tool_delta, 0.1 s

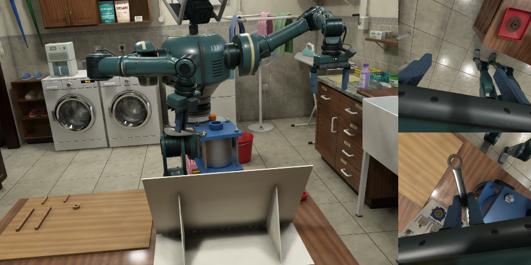R -82 358 1099, -19 97 15, 62 0 79, 12. L 450 295 1260, 0 100 0, -97 0 -22, 110. Base. Camera 1463, -2 33 95, 100 6 0

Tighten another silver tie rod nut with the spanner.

R509496500501500497488 L500501500 B500500500
